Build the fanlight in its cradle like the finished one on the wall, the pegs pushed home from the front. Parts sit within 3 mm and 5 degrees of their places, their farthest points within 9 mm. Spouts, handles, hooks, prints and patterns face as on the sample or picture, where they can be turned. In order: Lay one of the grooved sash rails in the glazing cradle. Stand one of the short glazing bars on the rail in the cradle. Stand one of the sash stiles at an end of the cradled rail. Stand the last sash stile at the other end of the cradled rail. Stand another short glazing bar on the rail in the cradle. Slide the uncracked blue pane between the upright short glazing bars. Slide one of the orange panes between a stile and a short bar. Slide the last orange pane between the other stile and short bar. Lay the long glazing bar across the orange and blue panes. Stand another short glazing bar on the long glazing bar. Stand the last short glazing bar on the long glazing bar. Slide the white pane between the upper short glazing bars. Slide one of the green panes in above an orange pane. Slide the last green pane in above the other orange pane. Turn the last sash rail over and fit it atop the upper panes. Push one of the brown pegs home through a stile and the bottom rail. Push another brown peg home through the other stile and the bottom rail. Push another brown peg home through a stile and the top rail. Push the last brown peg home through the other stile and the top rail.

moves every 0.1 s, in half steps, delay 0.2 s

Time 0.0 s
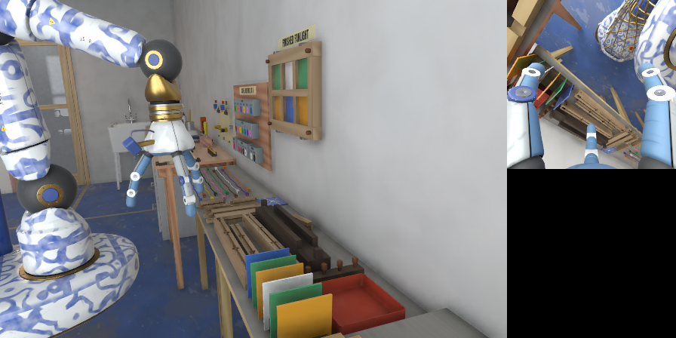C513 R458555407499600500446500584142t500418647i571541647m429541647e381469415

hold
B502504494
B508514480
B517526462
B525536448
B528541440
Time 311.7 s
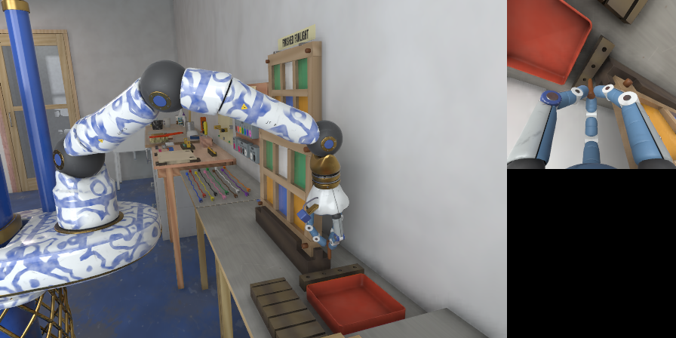C513 R533594433508598518471485594008t500487646i510506647m491505646e452496412

R391502477492504505500
R410510501483510511500
R435520527474514514500
R455524545467516513500
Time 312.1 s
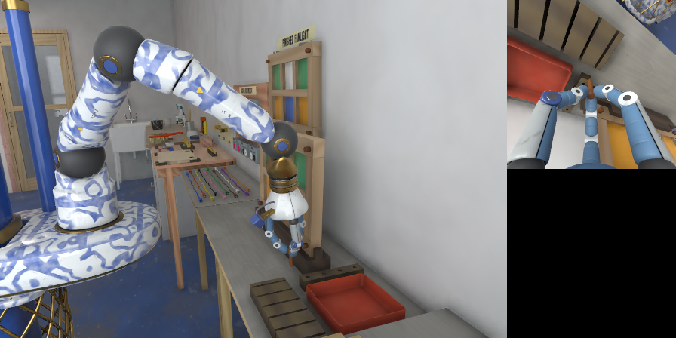C513 R513593427507599515472488595008t500487646i510506647m491505646e440486410

R469520550466518511500
R478516547464518506500
R483514547464518499500
R486506544465516491500
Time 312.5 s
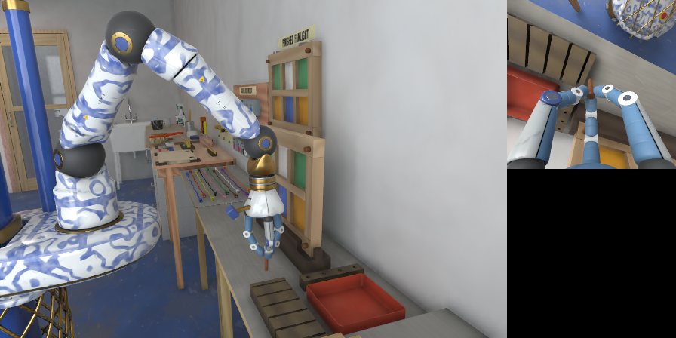C513 R501598434499600490486510598008t500487646i510506647m491505646e445478431

R488502538467514486500
R489496534469514480500
R491492531470512476500
R492488527472510472500i483487488e494494568
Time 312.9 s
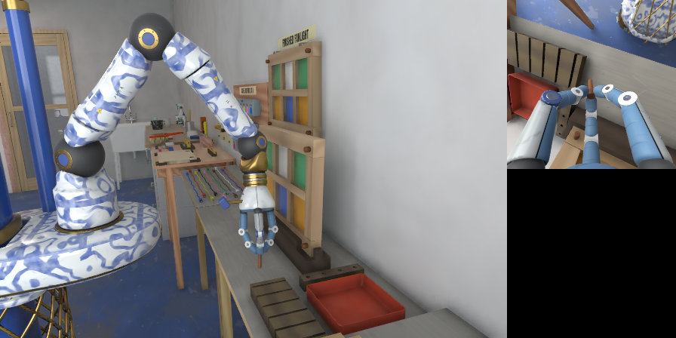C513 R498599442505594465498535594008t500487646i510506647m491505646e447475450

R493484523475510469500
R496482522478508468500
R498480523481508465500
R498478527486506463500
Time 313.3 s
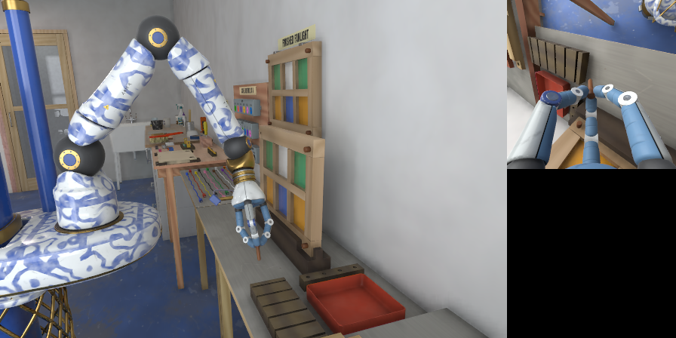C513 R497596446518584449512549586008t500487646i510506647m491505646e446474460

R500476530489502462500
R503474533493500461500t500512494i486489491m512493493
R506472536498498461500t500511494i487490492m510494494
R506470536502496460500t500510495i488490493m510495495
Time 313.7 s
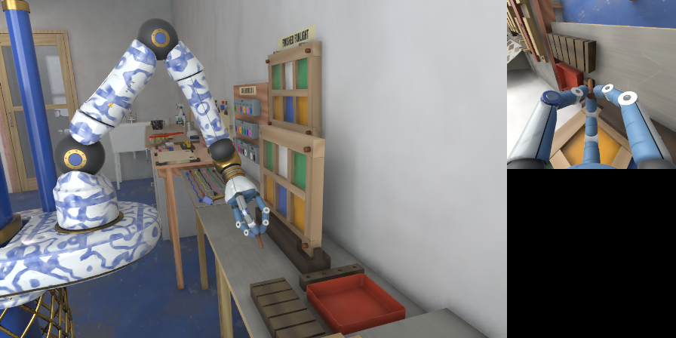C513 R497591451537571440528553580008t500487646i510506647m491505646e443473471

R505470538504494461500
R505470543506492462500i488490492
R506468547508492460500t501511494i487489491m511493493
R506464547512490462500t501510495i488490492m510494494
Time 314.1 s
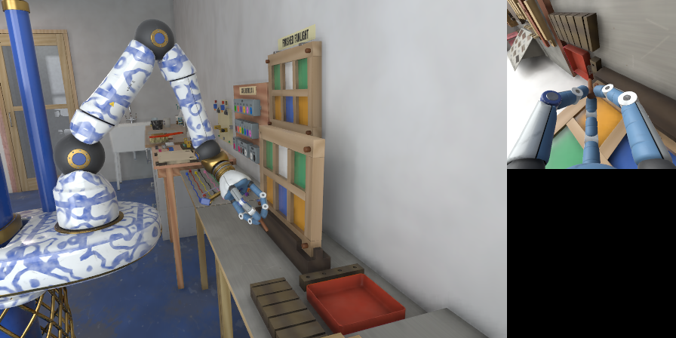C513 R499584461560556443541541582008t500487646i511506647m491505646e438473478

R506464547513490464500t501511494i487490491
R507462550515488465500t501511495i488490492
R506464551517486466500
R504464553518486468500
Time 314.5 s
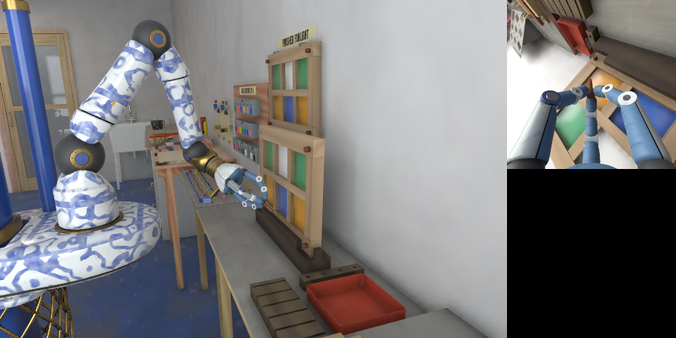C513 R501576471577542452543521588008t500486646i511506647m491505646e435472482

R501462554518484468500t501512494i486489491m511493493
R499462555522482470500t501511494i488490492m509495494
R494464555523482472500t501512494i486489491m511494494
R490464556524482475500t501511494i488490492m509495495
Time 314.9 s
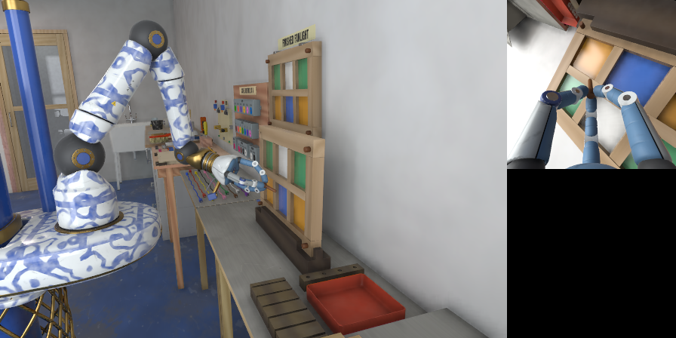C513 R502568482589530464537502593008t500486646i511505647m491505646e433472484

R487466557525480477500t501512494i486489491m511493494
R485466556527478480500t501511495i488490492m509495495
R484466556527478480500t501512494i486489491m511493494
R481466557527478480500t501514493i485488490m513492492
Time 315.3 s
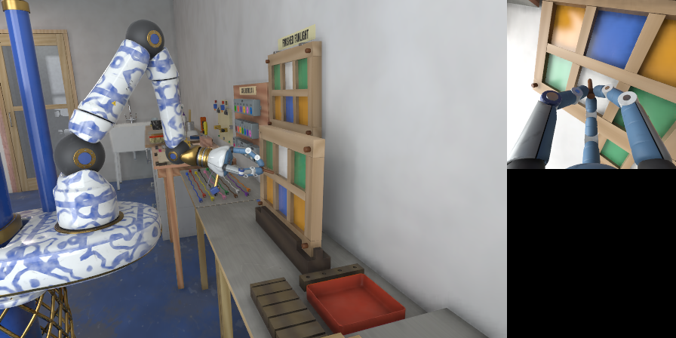C513 R500560495597518482522479595008t500486646i511506647m490505646e431471486

R481468557528476483500i484488489m514492492
R481468557530476483500t501515492i483488488m514492491
R479470556528476483500t501515492
R476470557527476484500t501515492
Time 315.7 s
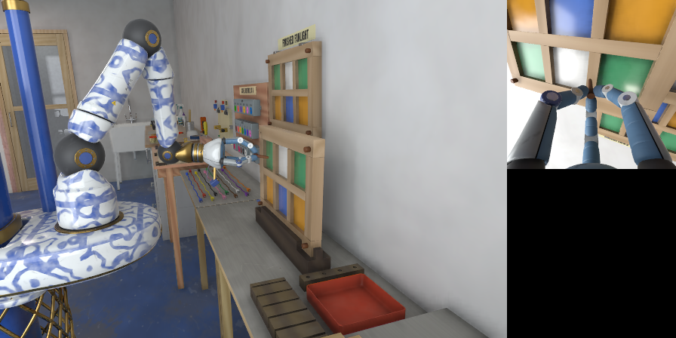C513 R496552509600505503500456590008t500487646i511505647m491505646e428470487

R477470556529476485500
R478470554529476485500
R480474552526476486500
R494480545521480491500
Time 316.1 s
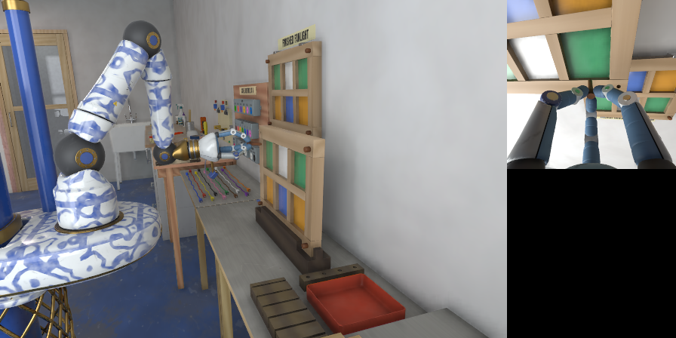C513 R491545521598492520480439576008t500487646i510506647m491505646e429472490

R506486534514486492500
R510494519506494496500
R506498507503498499500t501511494i488490492m508495495
Rt501511494
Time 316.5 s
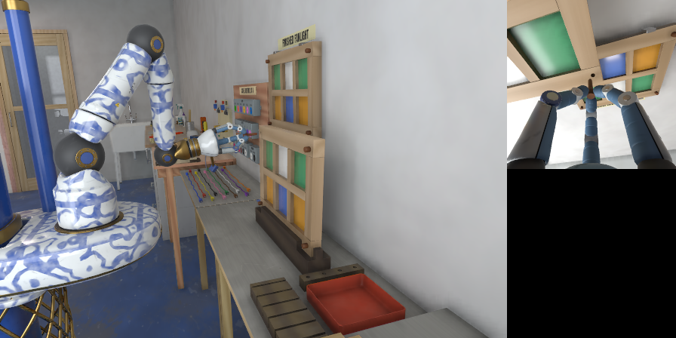C513 R490542530594483529467431565008t500487646i510506647m491505646e430473491

Rt501511494
Rt501511494
hold
hold
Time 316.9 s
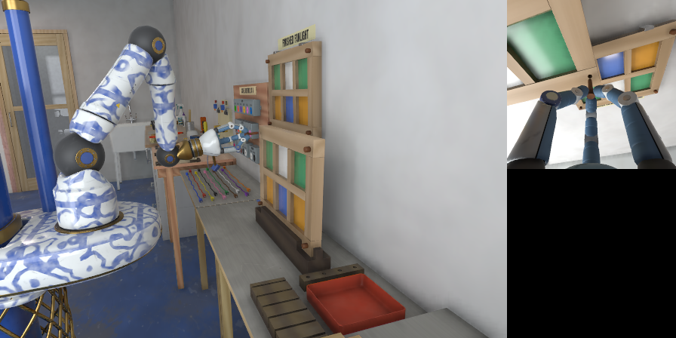C513 R491541531594482530467431564008t500486646i510506647m490505646e430473491

R502498501499498504500
R504498501497498507500
R504498501497500507500
R504498501497500507500
hold
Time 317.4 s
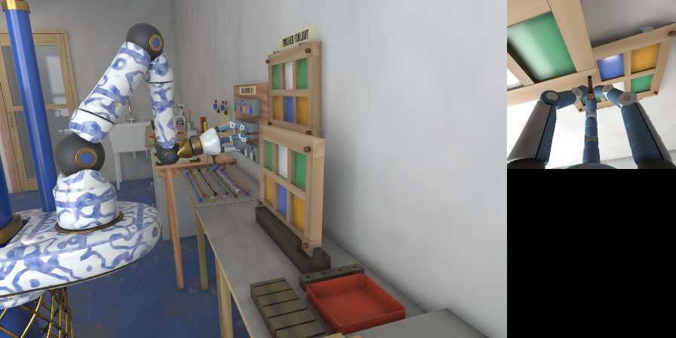C513 R491541531594486531468430564008t500486646i510506647m490505646e429472490

hold
hold
R509500503
R518498504499502502500
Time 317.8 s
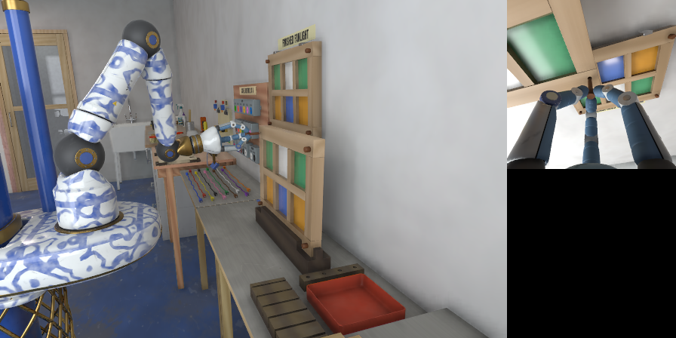C513 R491541531594488531470430565008t500486646i510506647m490505646e428470488

R527496508497500507500
R531492509496500511500
R531492509496500511500t501512494i487489491
R527496508497500509500t501514493i485488490m511494494
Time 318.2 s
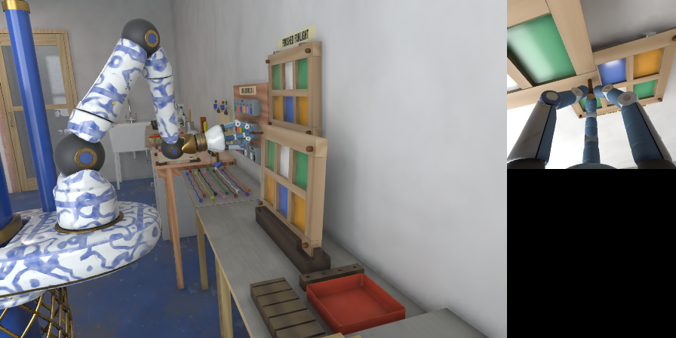C513 R496541533595492531473430566008t500486646i510506647m490505646e428470487

R519498505t501514493
R514500503t501515493i484487489m513493493
R509500503501500503500t501515492i483487488m514492492
Rt501515492
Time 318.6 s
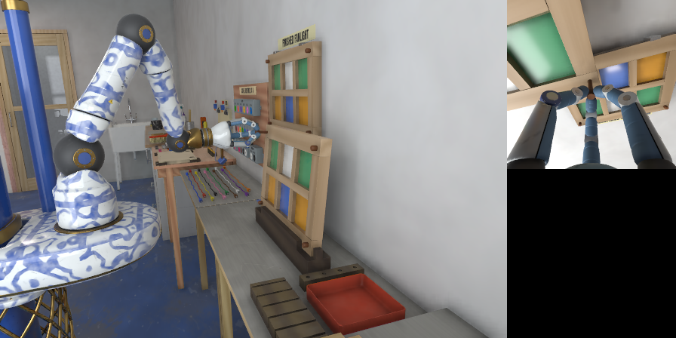C513 R500540534595497531476430567008t500487646i510506647m491505646e426468484

R506500502500500500500t501514492
hold
hold
R497502497501500496500
R487506495503500493500
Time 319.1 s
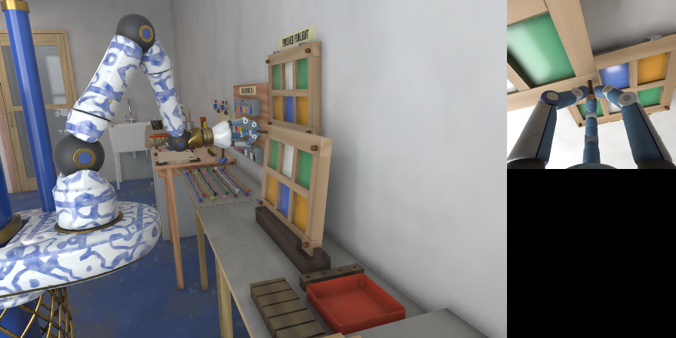C513 R500540534595498531477430567008t500487646i510506647m491505646e426468483

R481508493502500490500
R477508493502500490500
R478508492503500491500
R481506493503500493500
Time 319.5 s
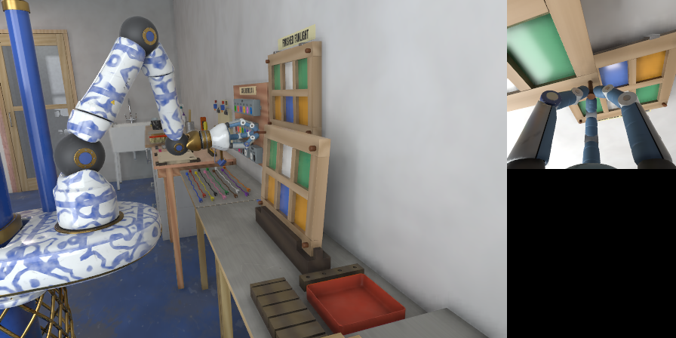C513 R498541533595493531474430567008t500487646i510506647m491505646e428469486

Rt501515492m513492492
R496500499501500498500
Rt501511495i488489492m507495496
R500500500t501511495
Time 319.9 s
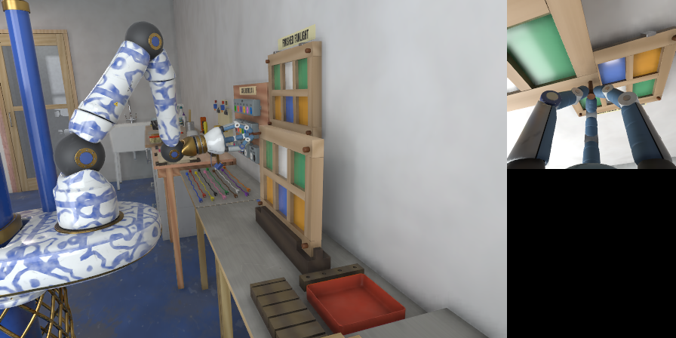C513 R494542532594488531470431565008t500487646i510506647m491505646e429471488

Rt501508496i491492494m505497497
Rt500503498i497497498m502499499
R502500501t500500499i501500500m501500500
Rt500499500i501501500m499500500
R498500499t500499500i501501500m499501500
R489500496
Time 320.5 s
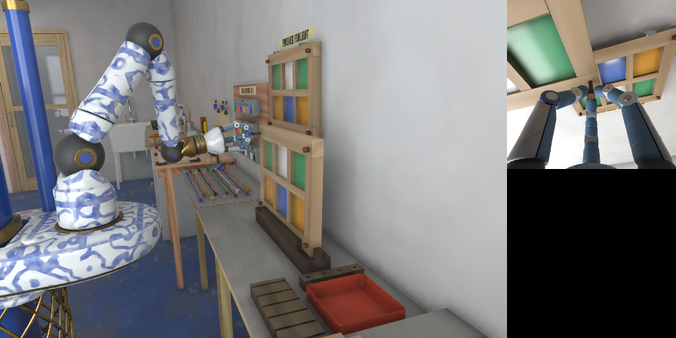C513 R494542532594488531470430565011t500485646i512507647m489506646e430472489

R479500492
R481498493
R491498497i501500500m498501500
hold
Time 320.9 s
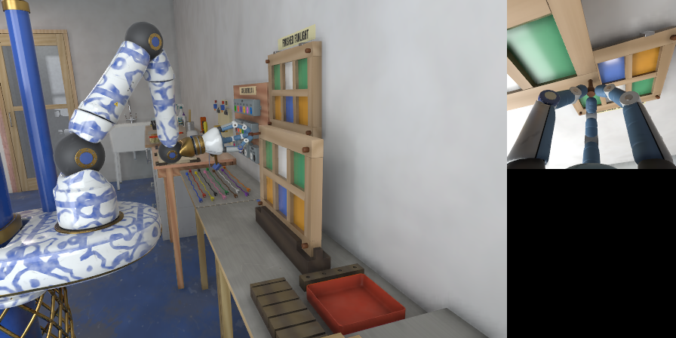C513 R492542531594488531470430565013t500485646i512508647m489506646e429471489

Rm498501500
hold
R501500498i501500499
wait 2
R500500500t500504500i496498500m504498500
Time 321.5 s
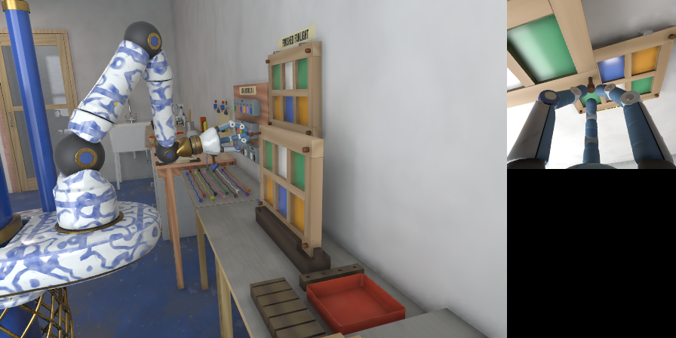C513 R491542531594488531470430565015t500485646i514507646m487508646e429471489

hold
Rt500504500m504498500
Rt500504500i496498500m504498500
Rt500504500i496498500m504498500
Rt500504500i496498500m504498500
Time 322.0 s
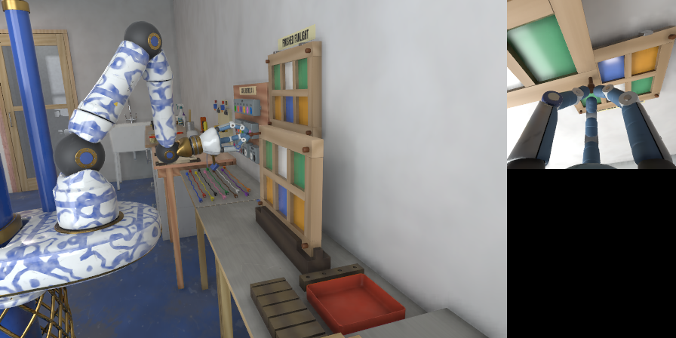C513 R491542531594488531470430565007t500489646i510506647m490506646e429471489

Rt500504500i495497500m504497500
Ri499499499m502498499
Rt500502498i495497497m504497497
Rt500502498i495497496
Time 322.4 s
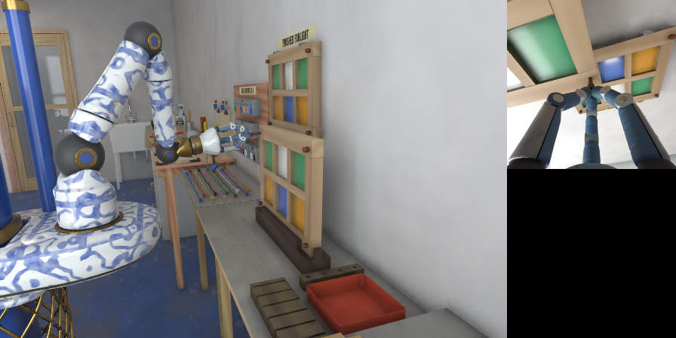C513 R491542531594488531470430565000t500492647i507504648m493504648e429471489

R507500503t500504498i493496497m506496497
R523498507
R539498510
R549496512t500506497i491495495m508495495
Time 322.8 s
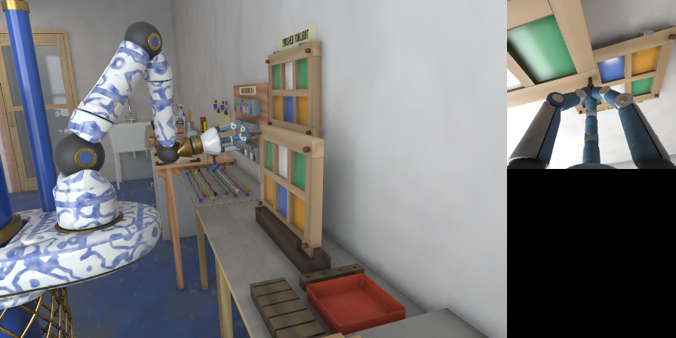C513 R493542532594487531470430565000t500492647i507504647m494504647e429471489

R550496514
R556498516t500507496i490494494m510495494
R558502515t500508497m511494494
R553504513t500508496i489493493m512493493
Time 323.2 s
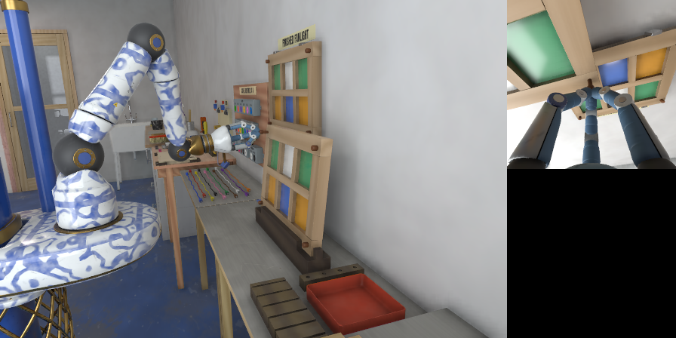C513 R502541535594487531470430565000t500493646i506504647m493504647e432473488

R541504511t500509496i488492492m513492492
R537502510i487491492m515491491
R521502506t500510495i486490491m516490490
R503502499i485489490m517489489
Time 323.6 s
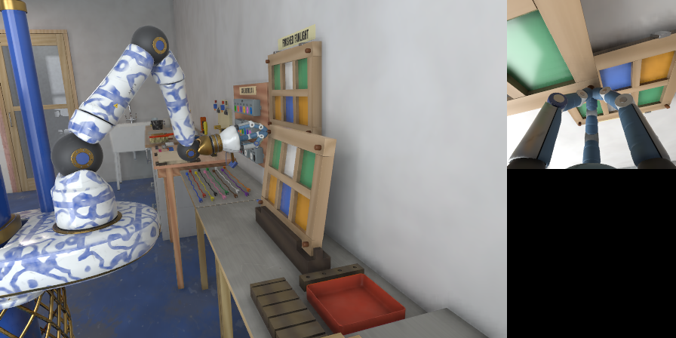C513 R507542536594487531469430565000t500495646i506505647m493505648e434474489

R489502496t500511494i484488489m518489488
R476502491t500512494i483488488m519488487
R467502490t500512493i482487487m520488486
R467502490t500513492i480487486m520487485
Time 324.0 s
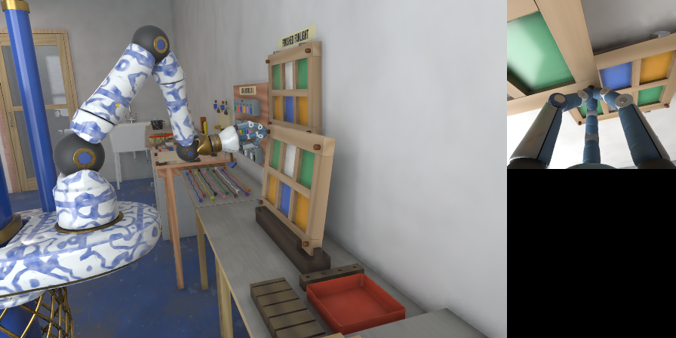C513 R505541535594487531469431565000t500495646i506505647m493505648e434474488

R467502490t500509495i486491491m514491491
R466502489t500507496i489492493m512493493
R466500489t500504498i493495496m508495496
R466500489t500505498i491494495m509494495
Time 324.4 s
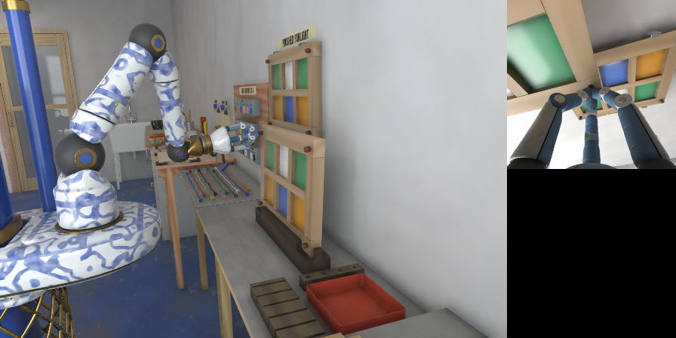C513 R498542533594488531470430565000t500494646i505504647m494504647e432473488

R473498492t500507497i490493494m510494494
R484498496t500508496i489493493m512493493
Rt500504498i495496497m506497496
hold
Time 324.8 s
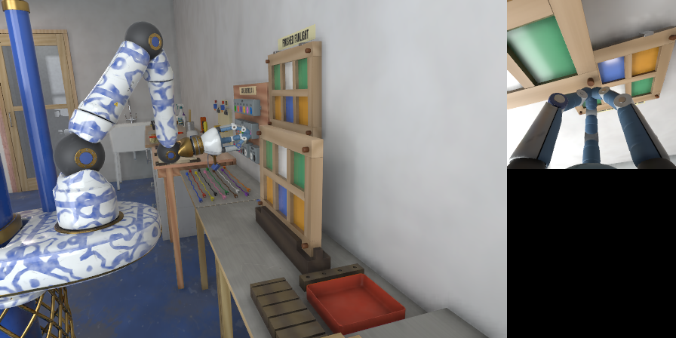C513 R491542531594488531470430565000t500494647i506504647m494504648e429471489

Rt500503498i495497497m506497497
hold
Rm506497497
R501496498499502502500
R503490497497504507500
R508482495496506516500
R512472492497510525500
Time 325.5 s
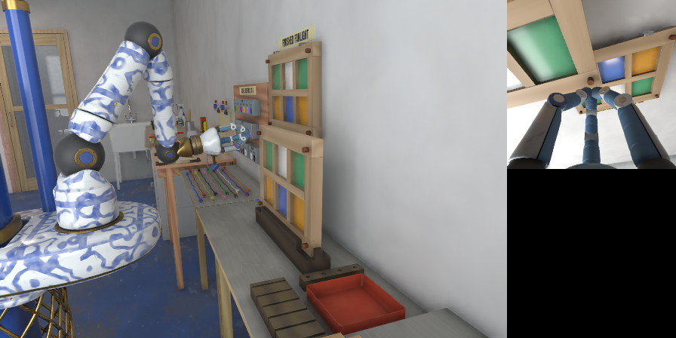C513 R491541531595489530471430566000t500493646i506504647m493504648e427470487

R512464490496514533500
R513462488495514537500
R516464485495514537500
R519466484498514535500
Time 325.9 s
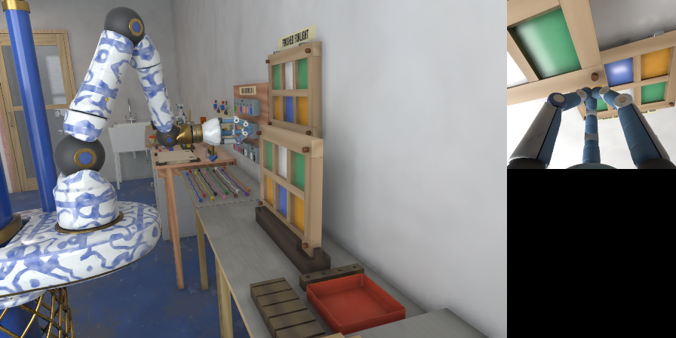C513 R494536529597508522490429569000t500493646i506504647m493504648e414460475

R520470480499514536500
R520474475499514538500
R521480472501514539500
R525486469503514537500
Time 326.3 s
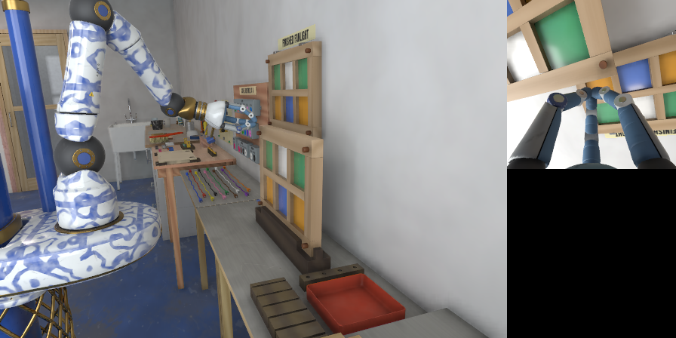C513 R498531525595530512513430571000t500493646i506504647m493504648e405457467

R528492464506516536500t500503498
R531496458506516534500
R529498457508516535500
R529498457511516534500
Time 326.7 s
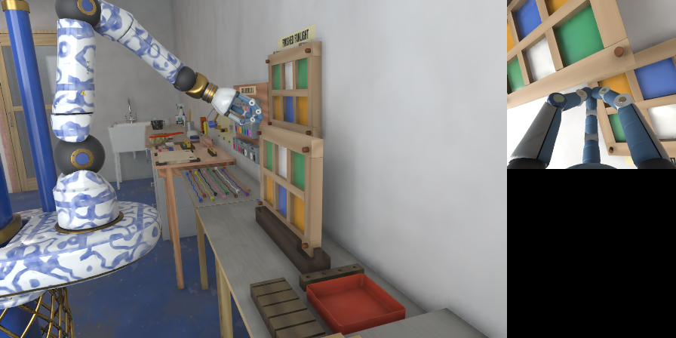C513 R503528517582557503541437566000t500493646i506504647m493504648e401456462

R531498458511516534500
R530498460511516534500
R529498462513514535500
R529498462513514535500
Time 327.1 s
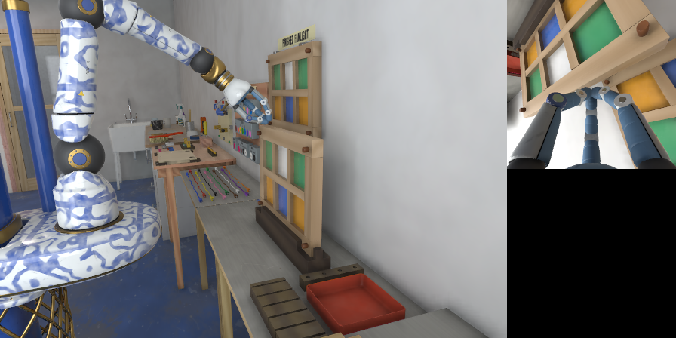C513 R509528508566575499563445555000t500493646i506504647m493504648e406457463

R528496464513516533500
R530496464513516533500
R530496464513516533500
R528498464513516533500
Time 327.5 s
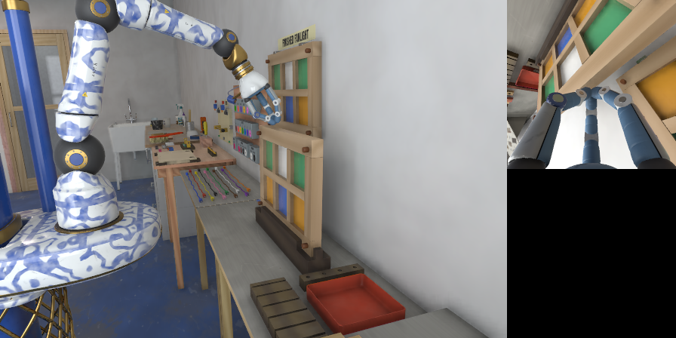C513 R515528500546589500581459542000t500493646i506504647m493504648e416459463

R525502469512514526500
R519510477510510519500
R511514487506506513500
R504510495
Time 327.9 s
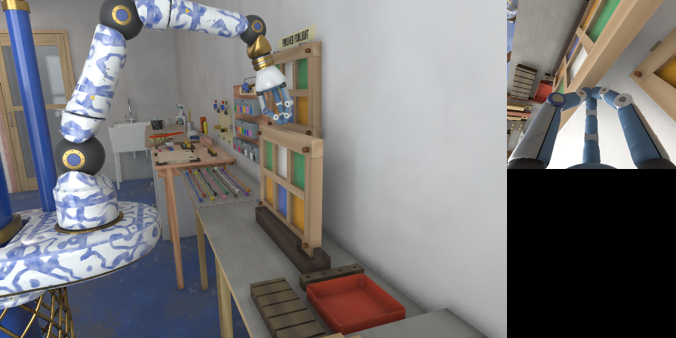C513 R520528494526596505592474530000t500493646i506504647m493504648e428463463

R501504498
hold
hold
hold
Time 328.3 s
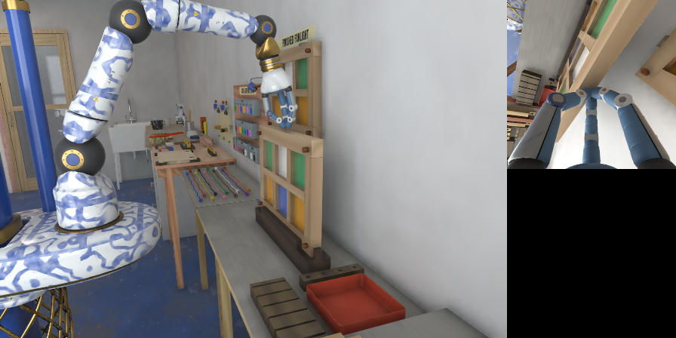C513 R521530493522597506593477528000t500493646i506504647m493504648e430464462

R498508499m505497497
R498516499
R498520499i495497497
R498520499
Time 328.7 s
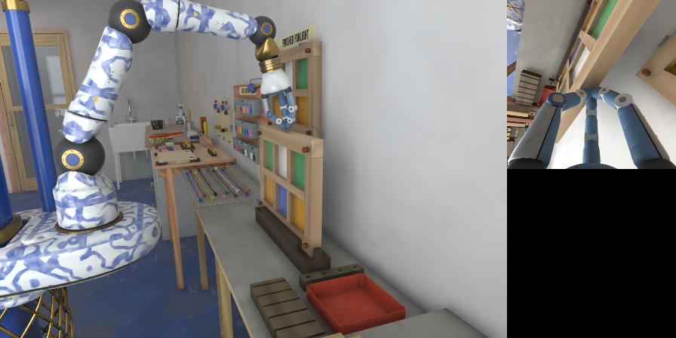C513 R521531492522597506593477528000t500493646i506504647m493504647e430464462

R498524499t500513493i482489487m519489487
R498532499t500523485i470482473m531482473
R500532500t500528480i465478464m536478464
Ri465478465
